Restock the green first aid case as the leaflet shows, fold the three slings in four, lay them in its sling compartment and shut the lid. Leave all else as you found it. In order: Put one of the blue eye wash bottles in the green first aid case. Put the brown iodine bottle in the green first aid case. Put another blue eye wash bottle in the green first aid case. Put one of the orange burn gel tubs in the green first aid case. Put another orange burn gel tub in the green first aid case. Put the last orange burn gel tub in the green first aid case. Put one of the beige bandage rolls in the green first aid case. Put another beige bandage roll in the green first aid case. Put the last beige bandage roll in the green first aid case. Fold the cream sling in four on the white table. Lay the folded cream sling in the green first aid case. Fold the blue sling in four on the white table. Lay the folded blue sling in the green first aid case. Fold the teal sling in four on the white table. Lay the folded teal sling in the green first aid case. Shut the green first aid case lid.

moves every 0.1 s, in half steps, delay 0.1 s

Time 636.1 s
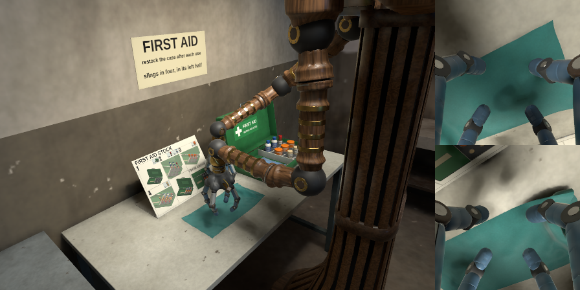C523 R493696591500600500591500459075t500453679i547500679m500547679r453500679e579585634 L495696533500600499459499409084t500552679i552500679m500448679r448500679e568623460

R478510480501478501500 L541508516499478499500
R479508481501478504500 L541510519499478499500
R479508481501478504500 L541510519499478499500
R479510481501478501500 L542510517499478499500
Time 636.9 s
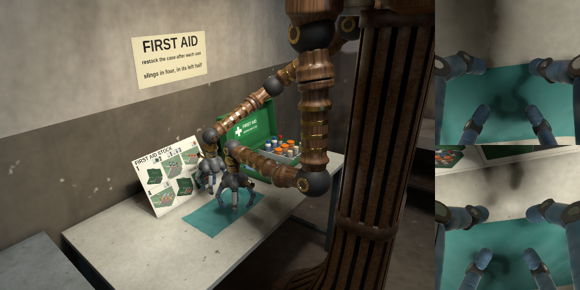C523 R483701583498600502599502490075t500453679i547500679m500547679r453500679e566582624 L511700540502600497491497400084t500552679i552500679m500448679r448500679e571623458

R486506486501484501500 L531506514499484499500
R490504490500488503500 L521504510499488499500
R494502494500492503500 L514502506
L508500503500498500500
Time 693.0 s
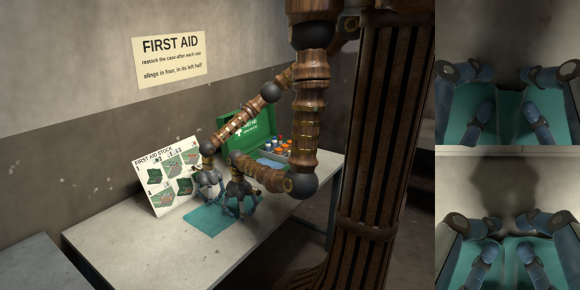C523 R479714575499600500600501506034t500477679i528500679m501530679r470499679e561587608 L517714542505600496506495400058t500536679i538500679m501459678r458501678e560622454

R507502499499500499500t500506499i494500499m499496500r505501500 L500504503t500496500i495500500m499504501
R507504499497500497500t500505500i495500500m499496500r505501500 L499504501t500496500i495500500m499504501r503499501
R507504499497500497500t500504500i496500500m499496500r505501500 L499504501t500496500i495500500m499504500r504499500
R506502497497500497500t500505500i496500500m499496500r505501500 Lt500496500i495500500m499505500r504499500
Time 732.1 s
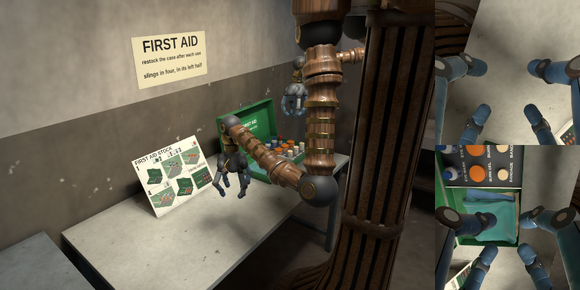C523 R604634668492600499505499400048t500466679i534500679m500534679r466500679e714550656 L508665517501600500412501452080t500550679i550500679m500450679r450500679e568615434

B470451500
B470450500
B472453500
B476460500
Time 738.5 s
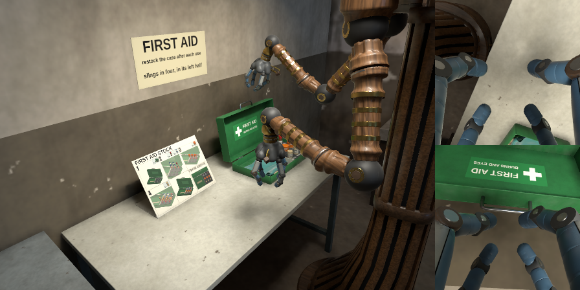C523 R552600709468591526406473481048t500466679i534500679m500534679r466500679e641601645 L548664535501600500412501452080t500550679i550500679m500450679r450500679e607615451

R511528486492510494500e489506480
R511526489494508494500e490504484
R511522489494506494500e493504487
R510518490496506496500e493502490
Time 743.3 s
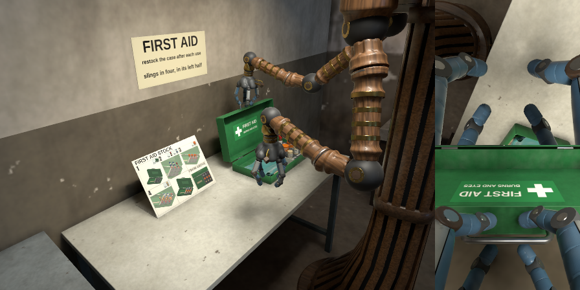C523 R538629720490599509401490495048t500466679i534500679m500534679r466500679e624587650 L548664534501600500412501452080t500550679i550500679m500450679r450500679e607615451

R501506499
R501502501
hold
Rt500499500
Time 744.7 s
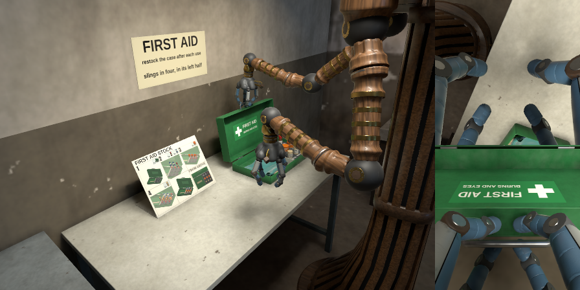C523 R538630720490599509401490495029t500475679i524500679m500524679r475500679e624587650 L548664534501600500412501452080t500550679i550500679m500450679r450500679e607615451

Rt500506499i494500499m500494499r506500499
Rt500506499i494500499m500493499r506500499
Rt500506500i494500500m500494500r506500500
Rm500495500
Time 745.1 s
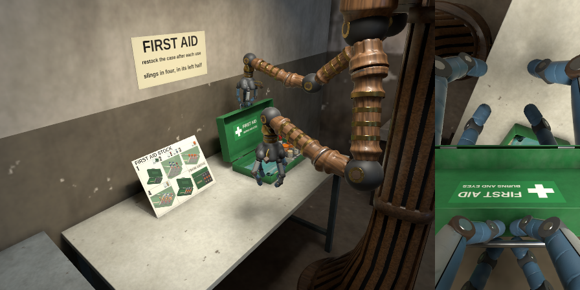C523 R538631720490599509401490495014t500483679i517500679m500517679r482500679e624587650 L548664535501600500412501452080t500550679i550500679m500450679r450500679e607615451

Rt500505500i495500500m500494500r505500500
Rt500506500i494500500m500494500r506500500
Ri494500500m500494500r506500500
Rt500500499i493500499m500494499r506500499
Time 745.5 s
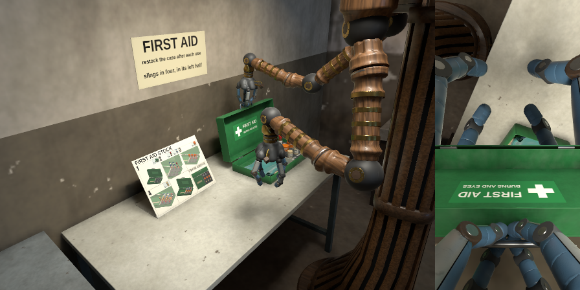C523 R538631720490599509401490495004t500488680i513500680m500512680r487500680e624587650 L548664534501600500412501452080t500550679i550500679m500450679r450500679e607615451

R501498499t500503498i496500498m500495498r504500498
Rt500506497i492500495m500492495r507500496
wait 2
R504498496
R507496493501500501500
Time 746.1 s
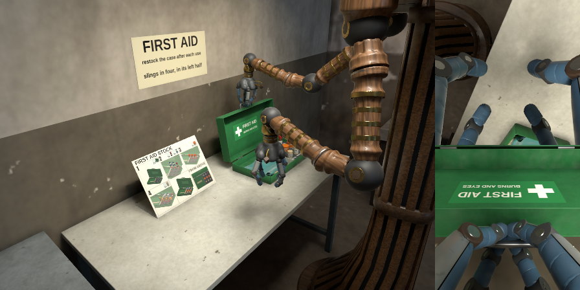C523 R538631720490599509401490495002t500488680i511499680m500510680r488500680e624587650 L548664535501600500412501452080t500550679i550500679m500450679r450500679e607615451

R513494490
R518492485503500503500i493500496
R526490478504500504500m500493496
R531490472504500504500r506499496
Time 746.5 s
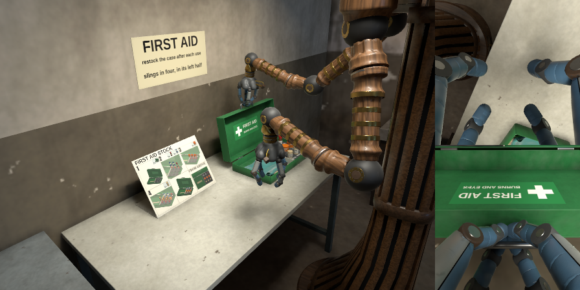C523 R539630719489599510401489495002t500489680i511500680m500511680r488500680e626591648 L548664535501600500412501452080t500550679i550500679m500450679r450500679e607615451

R534490469506500506500
R536490468506500506500i494500496
R536492468504500504500t500504497
R536494468504500504500t500510493i485500490m500484490r515499491
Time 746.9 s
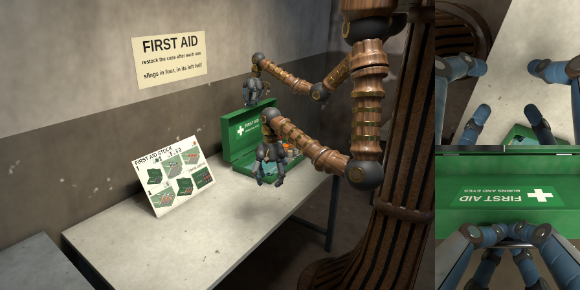C523 R547628712484598515401485494002t500489680i511500680m500511680r488500679e634599642 L549664534501600500412501452080t500550679i550500679m500450679r450500679e607615451

R536496468506500506500t500516490i476500485m500475484r523499485
R536496468506500506500t500517489i474500483m500474482r525500483
R536498468506500506500t500517490m500474483r525500484
R536498468506500506500i475500484
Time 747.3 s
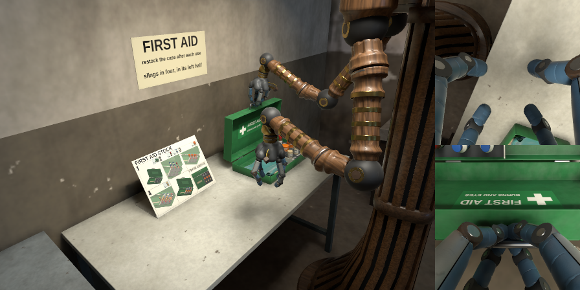C523 R553627706480596519402481494000t500490678i510500679m500509679r489500678e642607634 L548664535501600500412501452080t500550679i550500679m500450679r450500679e607615451

R536500468506500506500
R536500468506500506500
R537502466506500506500t500519488i472500481m500471480r527500482
R536504465504500504500t500521486i469500478m500468477r530501479
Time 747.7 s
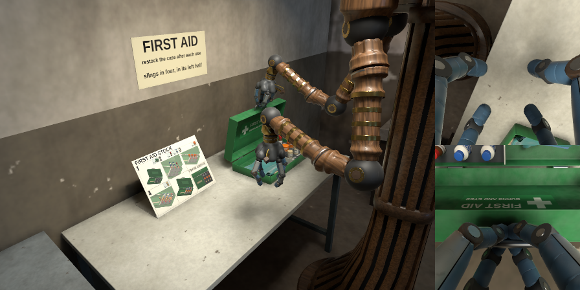C523 R562628699475594524403476493000t500490679i510500679m500509679r490499679e650614626 L548664535501600500412501452080t500550679i550500679m500450679r450500679e607615451

R534504466504500504500t500523484i466500475m500466474r532501476
R534506469506500506500
R536508468506500506500
R536508465506500506500t500523485
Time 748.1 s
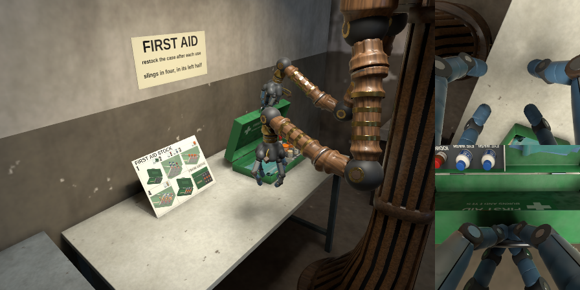C523 R569630692471592527404472492000t500491678i509501679m500509679r490499678e659619617 L548664535501600500412501452080t500550679i550500679m500450679r450500679e607615451

R534510466506500506500
R533512468506500506500
R533512468506500506500i467499475
R533514468506498506500
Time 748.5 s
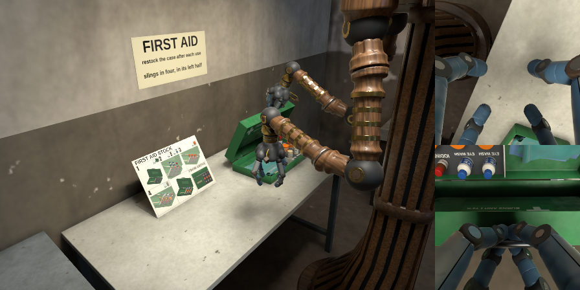C523 R576633686466589531406468491000t500491679i509501679m500509679r490499678e669622606 L549664535501600500412501452080t500550679i550500679m500450679r450500679e607615451

R533516468507498507500
R534518469507500507500
R534518469506500506500
R531520469506500506500
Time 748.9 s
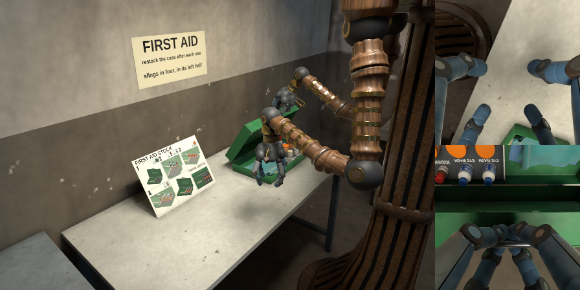C523 R583637680462586535408463489000t500491679i509501679m500509679r490499678e680624594 L548664535501600500412501452080t500550679i550500679m500450679r450500679e607615451

R530522471506500506500
R530522471507500507500
R530524471507500507500
R530526471506500506500
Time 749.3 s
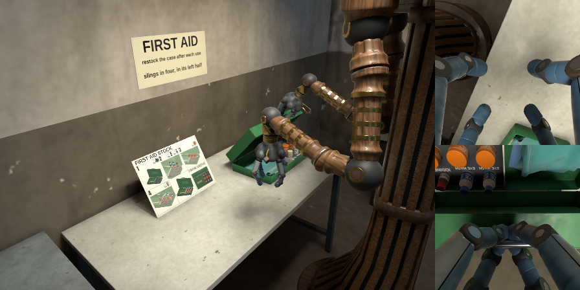C523 R589643674458582539410459487000t500491679i509501679m500509679r490499678e691624583 L548664535501600500412501452080t500550679i550500679m500450679r450500679e607615451

R528526472506500506500
R528528472507500507500
R528528472507500507500
R527530473506500506500
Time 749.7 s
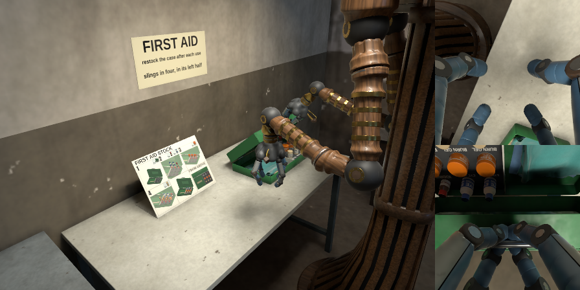C523 R595649669454578542412455486000t500491679i509501679m500509679r490499678e702621571 L548664535501600500412501452080t500550679i550500679m500450679r450500679e607615451

R526532475506500506500
R526532475507500507500
R526534475507500507500
R524536476506500506500
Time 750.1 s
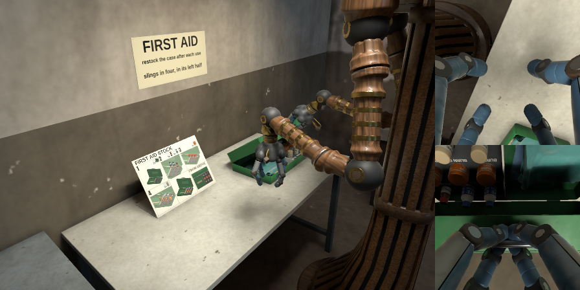C523 R599656665451574545414452484000t500491679i509501679m500508679r490499678e711617562 L548664535501600500412501452080t500550679i550500679m500450679r450500679e607615451

R524536476506500506500
R523536478506500506500
R521538479506500506500e535482482
R521540479507500507500e534482486
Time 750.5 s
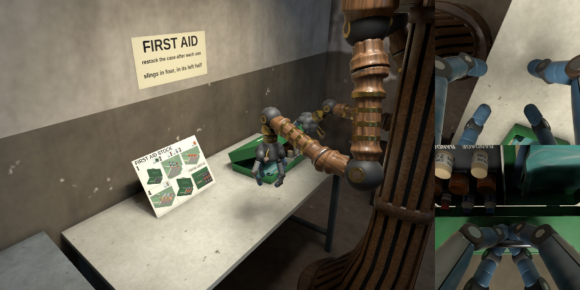C523 R604665661447569549416449481000t500491679i509501679m500508679r490499678e718613556 L548664535501600500412501452080t500550679i550500679m500450679r450500679e607615451

R521540479507500507500
R520540480506500506500
R517540483506500506500
R516536485506500506500
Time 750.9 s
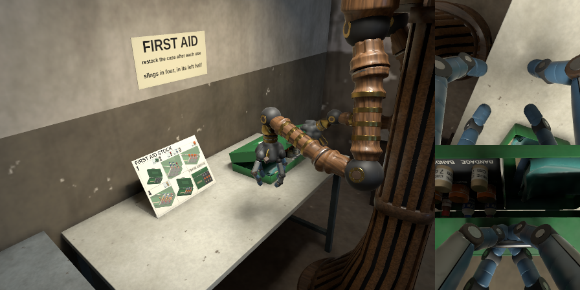C523 R607674657443564552419445479000t500491679i509501679m500508679r490499678e724609553 L549664535501600500412501452080t500550679i550500679m500450679r450500679e607615451

R514528486
R511524489504500501500
R510516490
R507510493
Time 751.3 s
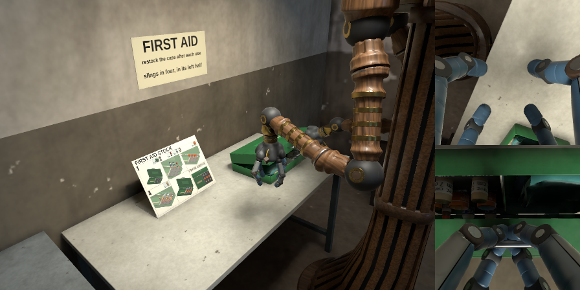C523 R609679656441561554421444477000t500491679i509501679m500508679r490499678e725608551 L548664534501600500412501452080t500550679i550500679m500450679r450500679e607615451

R506504494500500500500
hold
hold
R504502496
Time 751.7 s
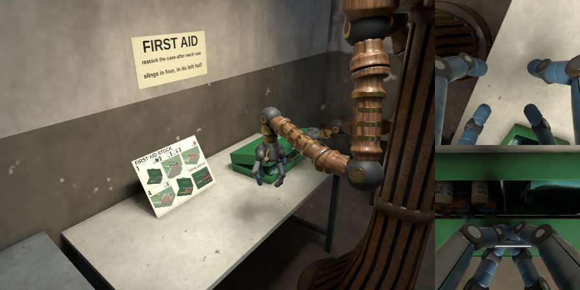C523 R609681655441560554421443476000t500491679i509501679m500508679r490499678e725608551 L548664535501600500412501452080t500550679i550500679m500450679r450500679e607615451

R504504496
R504506496500500500500
R504508496
R504510496501500501500
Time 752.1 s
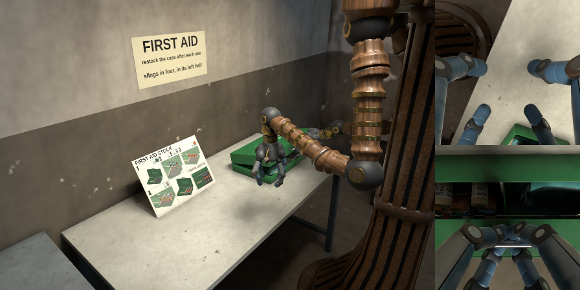C523 R609682655441559554421443476000t500491679i509501679m500508679r490499678e725608551 L548664534501600500412501452080t500550679i550500679m500450679r450500679e607615451

R504512496
R507514496501500501500
R507514496501500501500
R506514494501500501500
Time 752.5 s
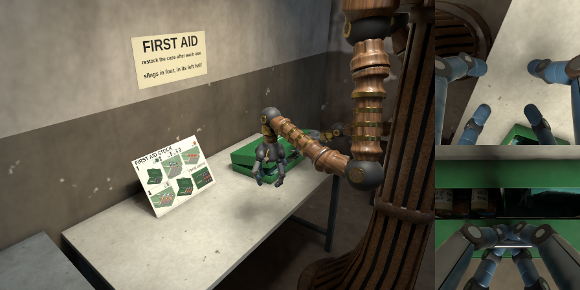C523 R610685655440558555422442476000t500491679i509501679m500509679r490499678e725608551 L548664534501600500412501452080t500550679i550500679m500450679r450500679e607615452

R506514494503500503500
R506516494
R507516496501500501500
R504514496501500501500
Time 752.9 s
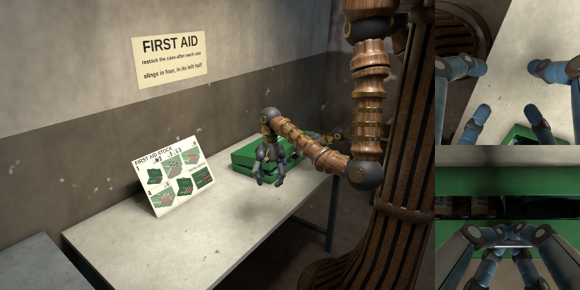C523 R610688654439556556423441475000t500491679i509501679m500508679r490499678e725608551 L548664534501600500412501452080t500550679i550500679m500450679r450500679e607615452

R504514496501500501500
R506514494501500501500
R504516496501500501500
R506516497501500501500
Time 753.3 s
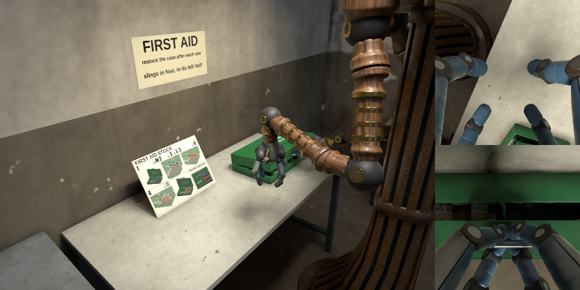C523 R611691654438555556424441474000t500491679i510500679m499509679r490499678e725608551 L548664534501600500412501452080t500550679i550500679m500450679r450500679e607615452

R506514497503500503500
R504514496
R504514496501500501500
R506514497501500501500
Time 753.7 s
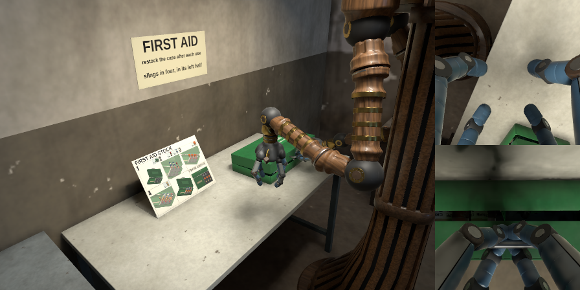C523 R611694653437553557425440473000t500491679i510500679m499509679r490499678e724609552 L548664534501600500412501452080t500550679i550500679m500450679r450500679e607615452

R506514497501500501500
R504512496501500501500
R503512497501500501500
R504508499501500501500
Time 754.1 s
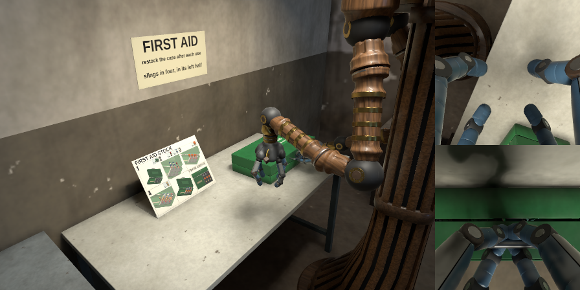C523 R612698653436551558426439472000t500491679i510500679m499509679r490499678e724609552 L548664534501600500412501452080t500550679i550500679m500450679r450500679e607615452

R504506499
R503504497
R503504497
R504504499500500500500
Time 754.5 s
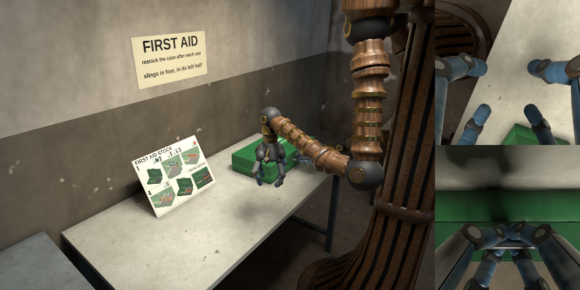C523 R612699653436550558426439472000t500491679i510500679m499509679r490499678e723609553 L548664534501600500412501452080t500550679i550500679m500450679r450500679e607615452

hold
L503498500
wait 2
R503502497t500522485i467500476m501467475
R503500497t500512491i479500484m501479484r520500485
Rt500492499i502500495m501503495r497500496
R504500499t500479502i518499500m501522502r480500502
R506498497t500481501i521500501m501521501r481500501
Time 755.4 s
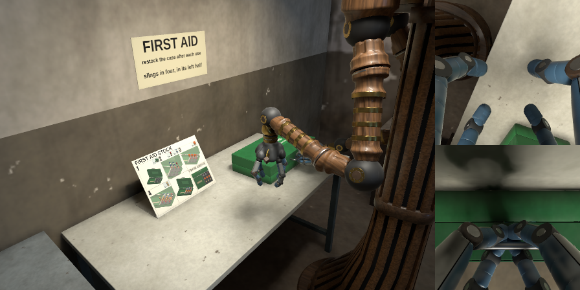C523 R612699653436550558426439472000t500491678i510500679m499509679r489500678e723610553 L549664534501600500412501452080t500550679i550500679m500450679r450500679e607615451

Rt500486501i517500503r484500502
R504498499
R504498499t500498500
R503496497
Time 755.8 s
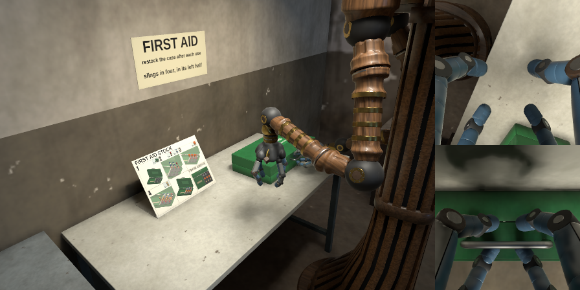C523 R612698652436550558426439472040t500470679i530500679m500530679r470500678e724609552 L549664534501600500412501452080t500550679i550500679m500450679r450500679e607615451

R504496496
R506498497
R507498496
R507496496
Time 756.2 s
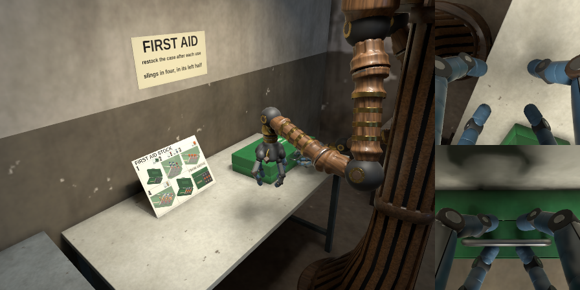C523 R613698652436550558426439472042t500469679i530500679m500531679r469500678e724609552 L549664534501600500412501452080t500550679i550500679m500450679r450500679e607615452

R507494496
R509494494
R509494492
R506494494
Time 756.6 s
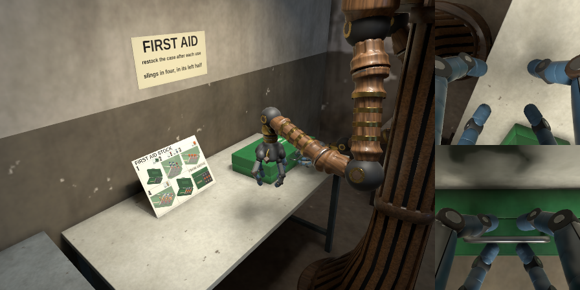C523 R614697651436551558426439472042t500469679i530500679m500531679r469500678e726608551 L549664534501600500412501452080t500550679i550500679m500450679r450500679e607615452

hold
hold
hold
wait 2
R501502501
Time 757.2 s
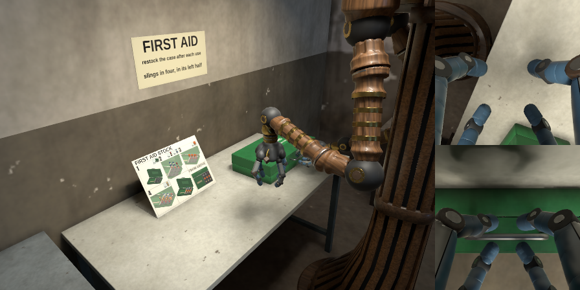C523 R615696650436550558426439472042t500469679i530500679m500531679r469500678e726607550 L549664534501600500412501452080t500550679i550500679m500450679r450500679e607615452

hold
hold
hold
R506496497t500494500i506500500m500505500r495500500
R510492493t500489500i512500500m500511500r489500500
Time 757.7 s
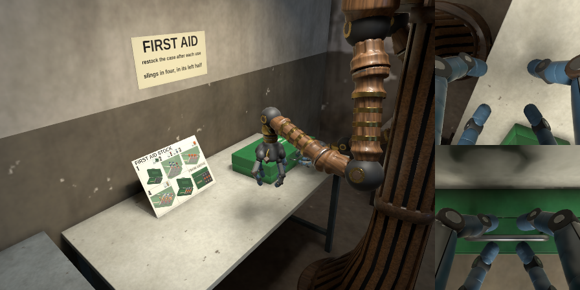C523 R615696650436550558426439472042t500469679i530500679m500531679r469500678e726607550 L549664534501600500412501452080t500550679i550500679m500450679r450500679e607615452

R516488485t500484500i516500500m500516500r484500500
R524482479t500486500i515500500m500515500r485500500
R528472480499502499500
R531466483496500496500
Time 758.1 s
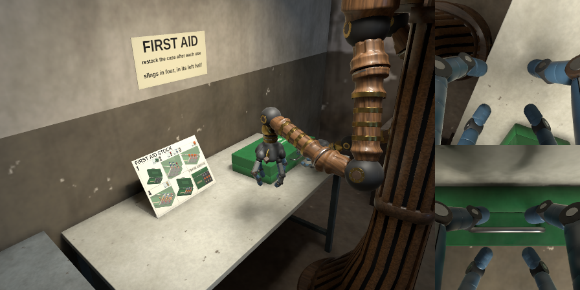C523 R618694647436551558426439472071t500454679i545500679m500545679r455500678e729604547 L549664534501600500412501452080t500550679i550500679m500450679r450500679e607615452

R528460489493500493500
R527458496490500490500
R524456504489500489500
R521456510489500489500
